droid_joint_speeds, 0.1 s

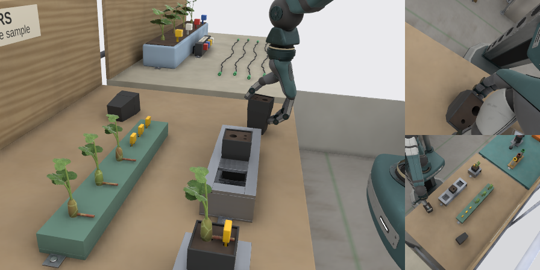R joints 36 5 123 53 155, 385 -240 886, 59 -12 -80, -79 16 -60, 68, tips 15 4 124, 21 86 126, 4 87 126. Torso joints 490. Base. Camera 372 654 1199, 16 -90 -41, -98 -20 5

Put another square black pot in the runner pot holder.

[0.00, 0.00, 0.00, 0.00, 0.00, 0.49, 0.000, 0.054, -0.010, 0.000, -0.042, 0.000, 0.000, -0.025, 0.000, 0.000, 0.000, 0.000, 0.00]
